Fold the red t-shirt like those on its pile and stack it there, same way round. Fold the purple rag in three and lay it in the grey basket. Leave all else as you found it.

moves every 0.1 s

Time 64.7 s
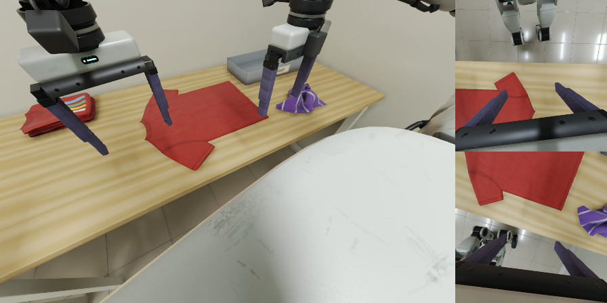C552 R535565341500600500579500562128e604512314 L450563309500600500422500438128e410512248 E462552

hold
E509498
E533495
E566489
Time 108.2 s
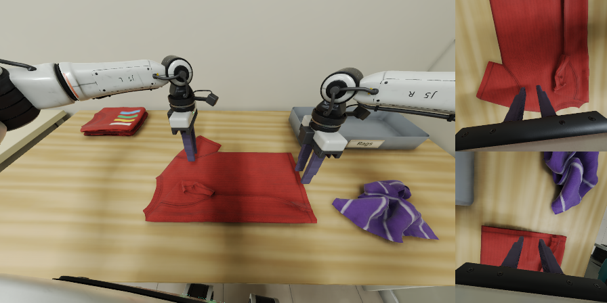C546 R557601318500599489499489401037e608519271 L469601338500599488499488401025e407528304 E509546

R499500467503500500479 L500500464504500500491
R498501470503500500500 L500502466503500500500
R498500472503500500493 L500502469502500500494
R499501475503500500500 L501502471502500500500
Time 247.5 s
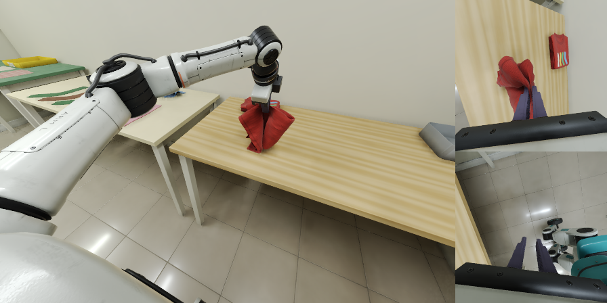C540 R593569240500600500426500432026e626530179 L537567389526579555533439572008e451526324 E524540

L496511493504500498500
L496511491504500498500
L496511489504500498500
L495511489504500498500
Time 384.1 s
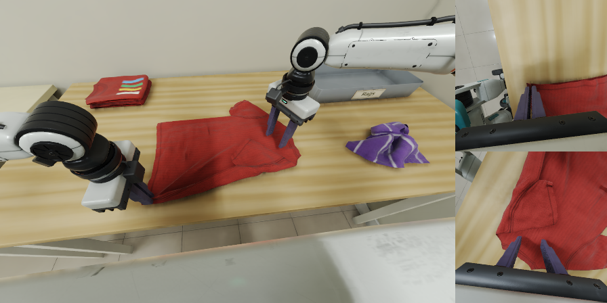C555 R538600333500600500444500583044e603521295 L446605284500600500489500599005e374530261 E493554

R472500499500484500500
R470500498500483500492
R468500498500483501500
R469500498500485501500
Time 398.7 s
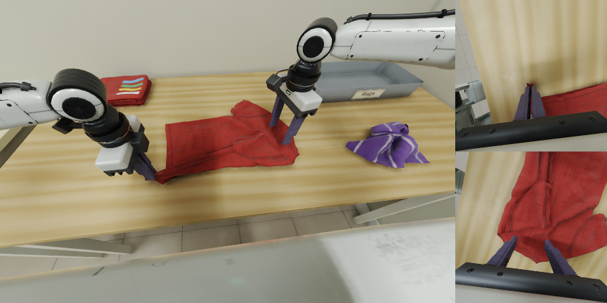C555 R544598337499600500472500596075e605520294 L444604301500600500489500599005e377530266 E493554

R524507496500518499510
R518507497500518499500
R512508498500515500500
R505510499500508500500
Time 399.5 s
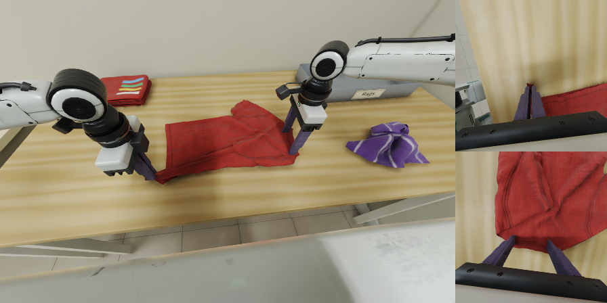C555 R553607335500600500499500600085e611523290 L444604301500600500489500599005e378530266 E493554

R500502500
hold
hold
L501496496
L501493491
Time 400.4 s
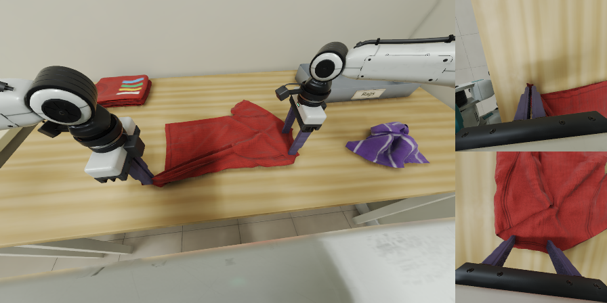C555 R553607335500600500499500600085e611523290 L444601296500600500489500599005e376528263 E493554

L502499486
L502501485
L502503485
L502503484e499498497
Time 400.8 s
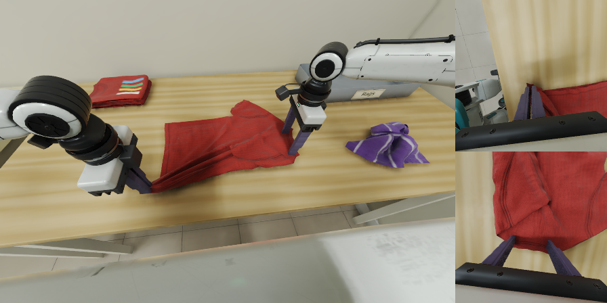C555 R553607335500600500499500600085e611523290 L445601289500600500489500599005e375529262 E493554

L501503485
L500503487
L501504489
L501504490
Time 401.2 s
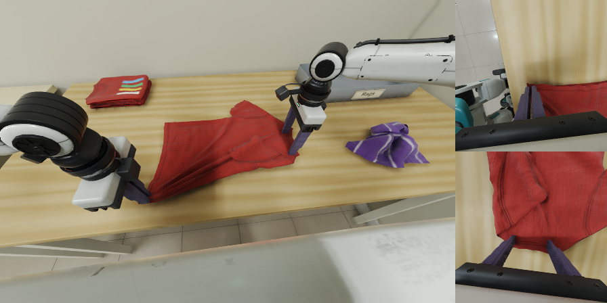C555 R553607335500600500499500600085e611523290 L445602283500600500489500599005e374529260 E493554

L500504491
L500504492
L500504493
L500504494
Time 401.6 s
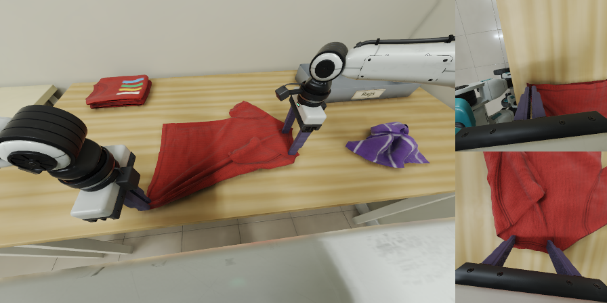C555 R553607335500600500499500600085e611523290 L446604279500600500489500599005e373530259 E493554

L499504495
L499504497
L499503498
hold
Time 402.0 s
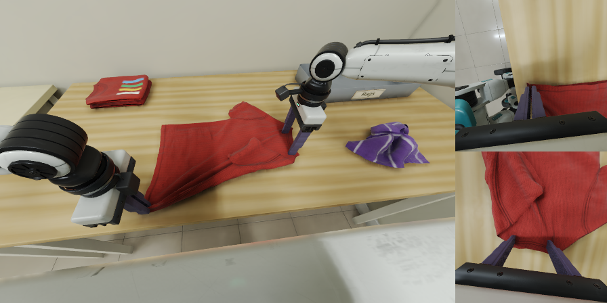C555 R553607335500600500499500600085e611523290 L445605278501600500489500599005e373530258 E493554

hold
hold
R500492500 L502500501
R499483500 L504500501
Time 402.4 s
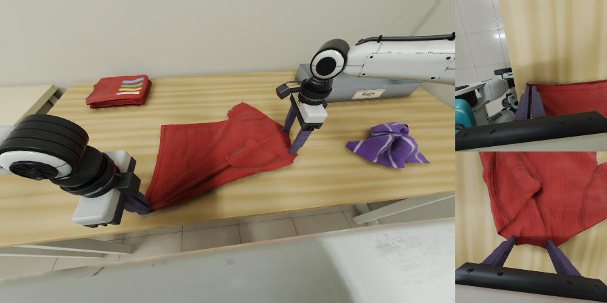C555 R553605335500600500499500600085e611523290 L446605278500600500489500599005e373530259 E493554

R498480500 L505499501
R498483500500499500494 L505499502
R497489500500494500500 L505500502
R495494500500488500488 L505500501
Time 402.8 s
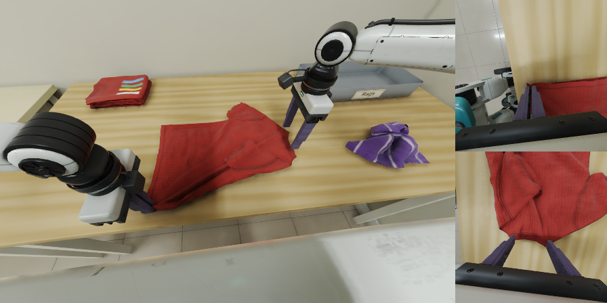C555 R552598335500600500493500600084e611521289 L448605278500600500489500599005e375530262 E493554

R492496499500485500500
R490496499500484500493
R487496499500484500500
R485497499500484500493
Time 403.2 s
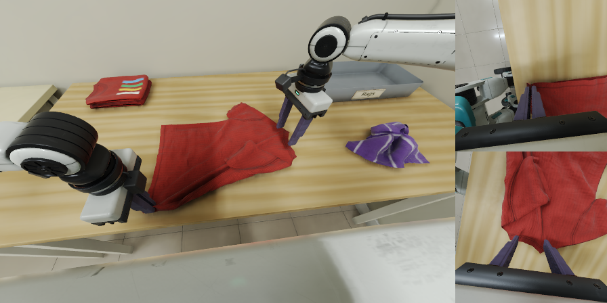C555 R547597335500600500469500595060e609520292 L448605278500600500489500599005e375530262 E493554

R483498499500485500500e488495508
R481498499500485500494
R479498499500484500500
R477498498500484500494
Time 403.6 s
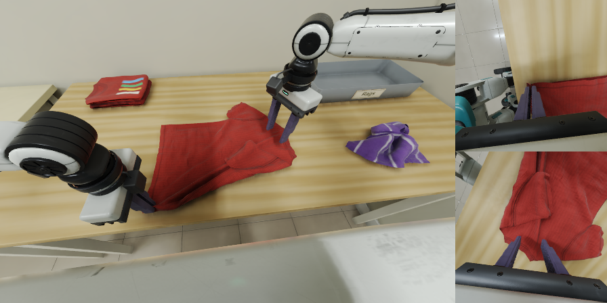C555 R538596334500600500447500585048e603519295 L448605278500600500489500599005e375530262 E493554

R474499498500485500500
R472499498500485500494
R471500498500485500500
R472499499500486500500e479497510
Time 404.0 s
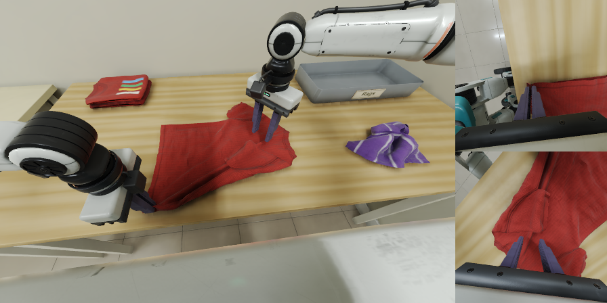C555 R525595333501600500429500570042e594519301 L448605278500600500489500599005e375530262 E493554

R483500499500491501500e486497506
hold
R500500500
hold
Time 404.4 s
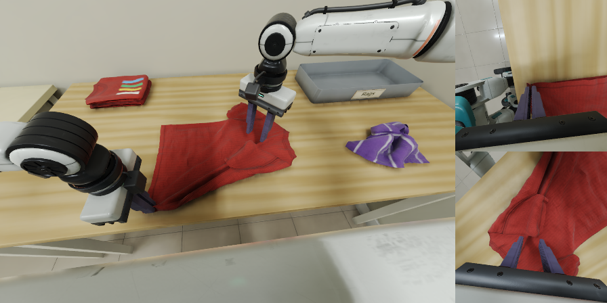C555 R522595333500600500425500566042e590518302 L448605278500600500489500599005e375530262 E493554

hold
hold
R493504498500500500495
R487507496500500500491
R485508495
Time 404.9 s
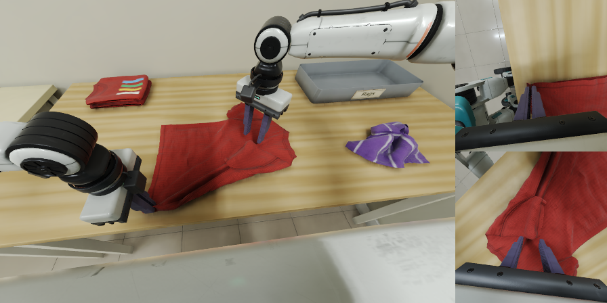C555 R520597332500600500425500566042e588519303 L448605278500600500489500599005e375530262 E493554

R487508495500500500487
R491509496
R495509498
R498508499
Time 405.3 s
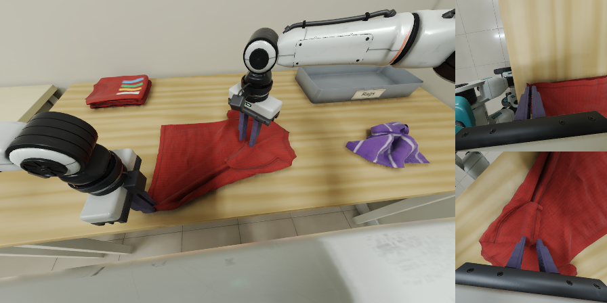C555 R515601331500600500425500566029e585520305 L448605278500600500489500599005e375530262 E493554

R499508500
R499508500
R500508500
R500508500
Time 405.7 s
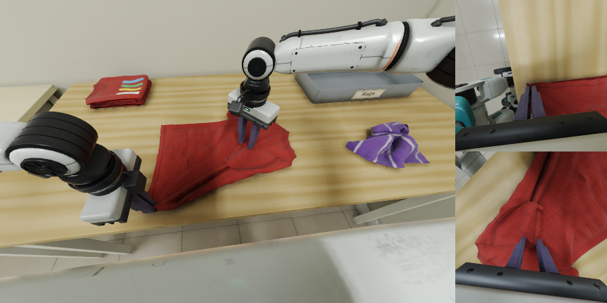C555 R515604331500600500425500566029e585522305 L448605278500600500489500599005e375530262 E493554

R500508500
R500505500
hold
hold
R500500500500500500490
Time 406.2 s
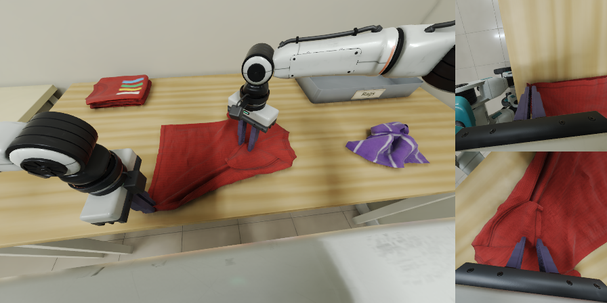C555 R515606331500600500425500566029e585523306 L448605278500600500489500599005e375530262 E493554

hold
hold
hold
hold
hold
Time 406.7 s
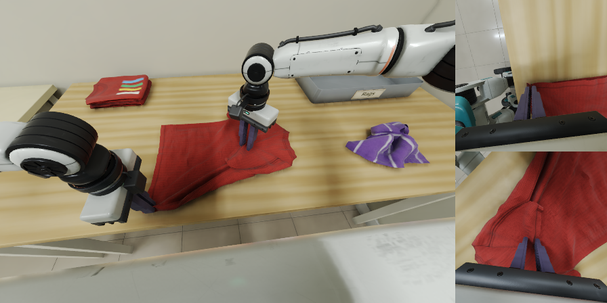C555 R515606331500600500425500566019e585523306 L448605278500600500489500599005e375530262 E493554

R500501500500500500490
R500501500500500500490
R500501500500500500495
hold
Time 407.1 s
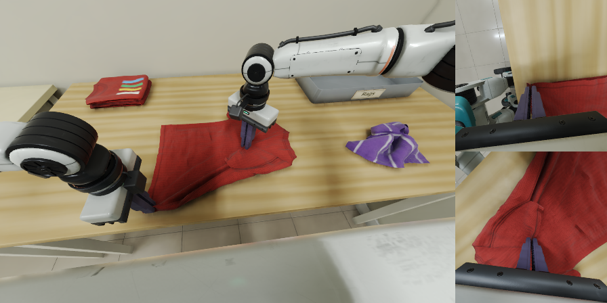C555 R515606331500600500425500566005e585523306 L448605278500600500489500599005e375530262 E493554

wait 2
R500498500
R500493500
R501487499e501490498
R503481497
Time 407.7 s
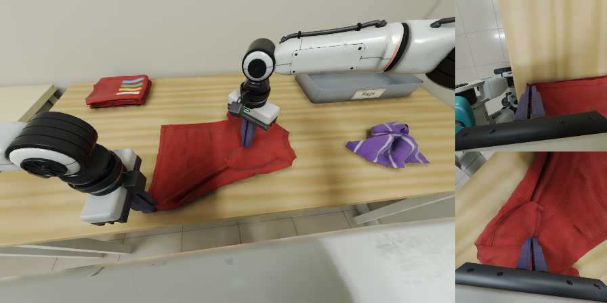C555 R515603330500600500425500567005e585521305 L448605278500600500489500599005e375530262 E493554

R504483496
R503492498
hold
hold
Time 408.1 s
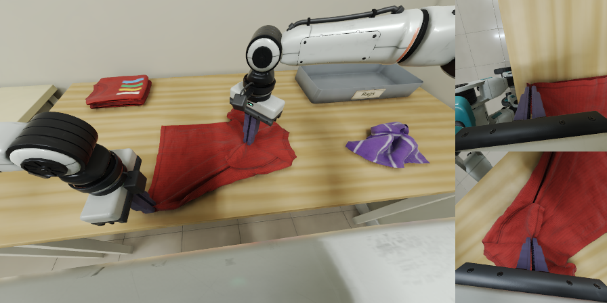C555 R516599330500600500425500567005e586519304 L448605278500600500489500599005e375530262 E493554

hold
hold
R500504503 L500501500
R501509505
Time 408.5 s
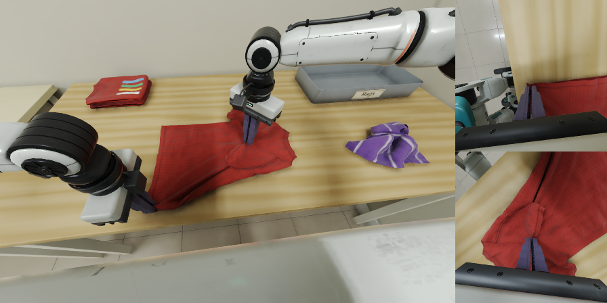C555 R516599330500600500425500566005e586520304 L448605278500600500489500599005e375530262 E493554

R501511506 L500502500
R501510505500500500525 L500502500500500500519
R501506503
hold
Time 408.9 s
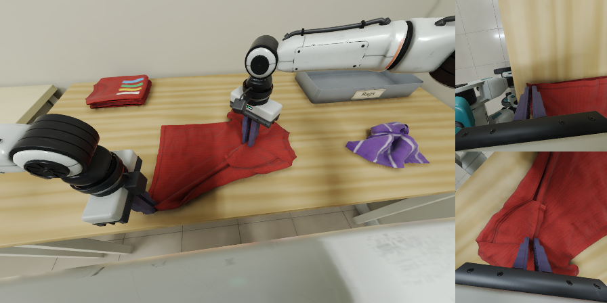C555 R517603332500600500425500566024e586522305 L448606278500600500489500599017e375531262 E493554

hold
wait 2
R500500501
R500499505 L501500495498500500500
R499499509 L501500489495500500500
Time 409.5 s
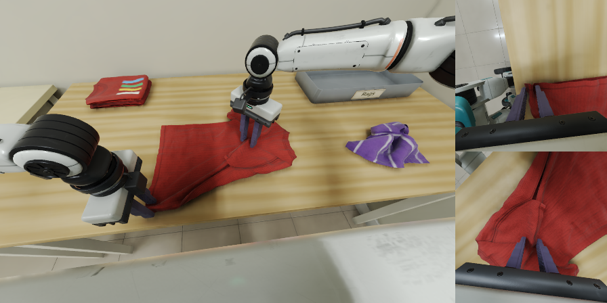C555 R517603333500600500425500567030e585522305 L449606278500600499489501599024e375531262 E493554

R498498510 L501500489494500499500
R498496509 L501498493495500499500
R499490507 L501491497
R499483506 L501483501501500500500
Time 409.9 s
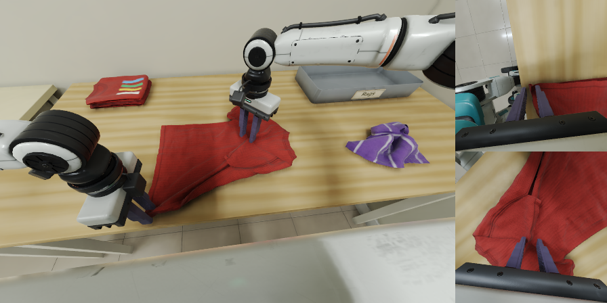C555 R516601337500600500425500566030e584522306 L449604274501600492489508599024e375530262 E493554

R500481506 L501479503502500501500
R500483505 L501480504502501501507e502485501
R499490506501501500500e497492499 L502487505501506500500
R499497507 L502495504501511500515
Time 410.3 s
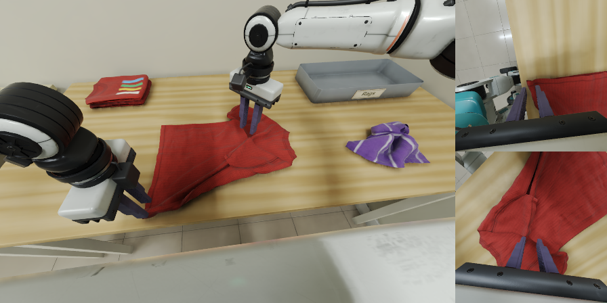C555 R516594339500600501426499567030e583518305 L449596276500600495493505600024e376525263 E493554

R499500508501501500500 L504499504500513499500
R500501508501501500500 L505500505500513499507
R499500509502501500500 L506500505501513500500
R499500509 L507499505501514500507
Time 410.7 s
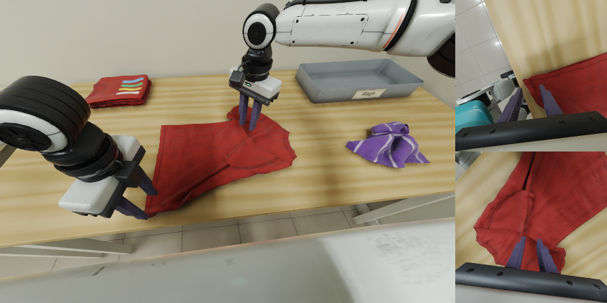C555 R516594343500600502427498568030e582518306 L452596278500600496513504599046e378525266 E493554

R500500510501501500500 L509499506500514500500
R500500510501502501503 L510500506500513500507
R500500511502502501500 L511500506501513499500
R499501511502501500500 L512499507501513499507
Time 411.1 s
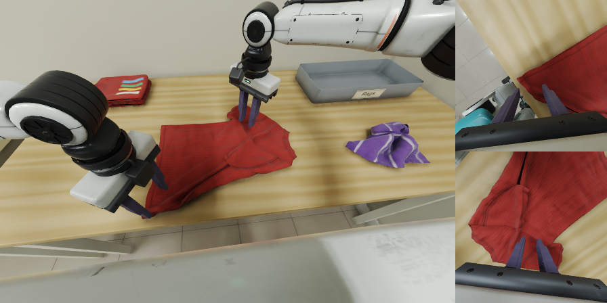C555 R516594348499600504428496570030e580519306 L456596280499600496533504594060e382525270 E493554

R499501511 L514499507501513500500
R500501512501501500500 L515500507500513500507
R500500513 L516500508500513499500
R499500513502501500500 L517499508501513499508
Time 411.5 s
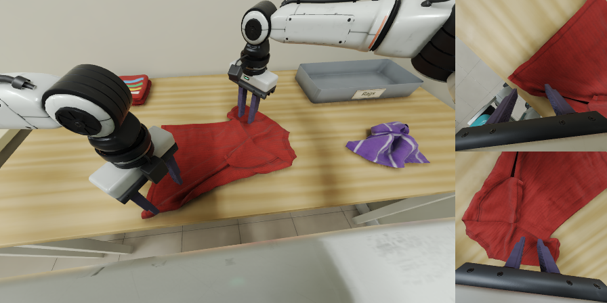C555 R516594353499600506429496570033e578520307 L462595284499600497551503586074e388525277 E493554

R499501513502501500500 L518499508501513499500
R500501514502501501500 L519500509501513500507e518496514
R500501515502501501500 L520500509501513500500
R500501515502501500500 L522499509501513499508
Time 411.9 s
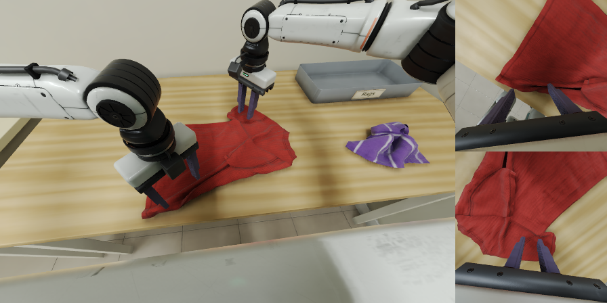C555 R515595359499600508430493571033e576521308 L471595287499600498568502574089e397524283 E493554

R499502516501502500500 L523500510500513499500
R499502516501502500500e491501501 L523500511500513499507
R500502517502501500500e491500501 L524500510501513499500
R500501517502501500503e490502502 L526500510501513499507
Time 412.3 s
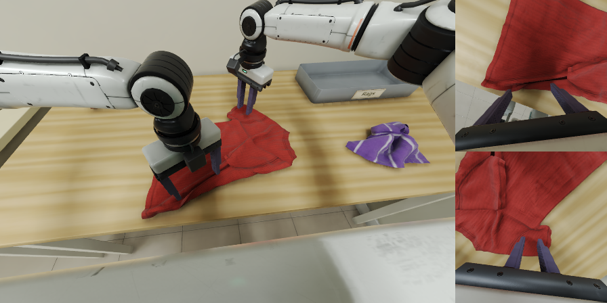C555 R515595366499599510432492573033e571522309 L481595292499600498581501558104e407525289 E493554

R500502517e490505501 L527500511501513500500
R500503519502501501500e488504503 L528500512501513500507
R500503519 L529500511501513499500
R500503519502501500500 L530500512501513499507
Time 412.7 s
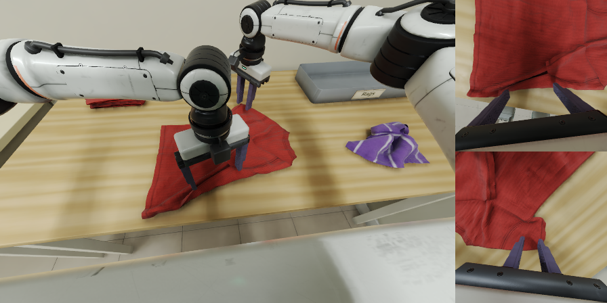C555 R515597374498599512433490573036e566524310 L494595297499600499591501541118e419525293 E493554

R499503520502501500500 L531500513501513499500
R499503519502501500500 L529500512501512499500
R500502512 L518500507500508499500
hold
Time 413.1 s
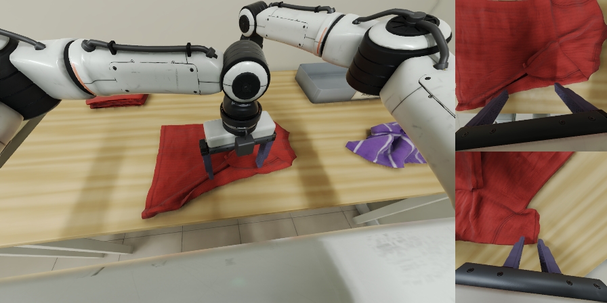C555 R515598381499599513434489574036e559527310 L505595301499600499597501525125e430526296 E493554

hold
L500500500
B501500500
B509500500
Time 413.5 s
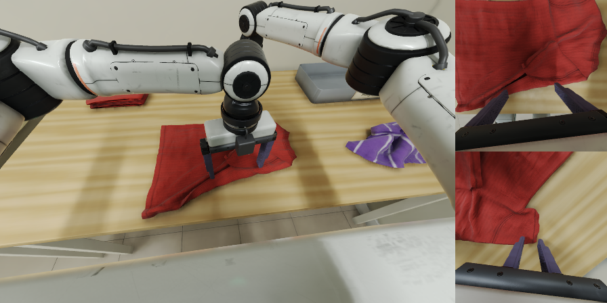C555 R515598381499599514434489574036e559527310 L505595301500600500597500524125e430526296 E493554

B522500500
B530500499
B527500499
B514500500
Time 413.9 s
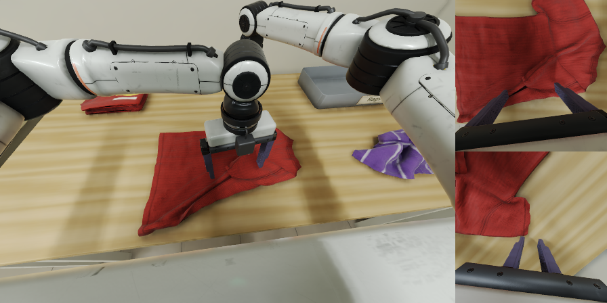C555 R515598381499599514434489574036e559527310 L505595301500600499597500525125e430526295 E493554

hold
L500498498501500500500
hold
hold
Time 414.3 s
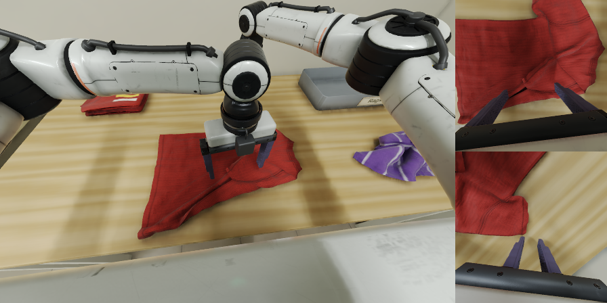C555 R515598381499599514434489574036e559527310 L505595301500600500597500525125e430526296 E493554

hold
hold
R500501494498499500500 L501502494500499500500
R500503488496497499500 L501504489500498500500
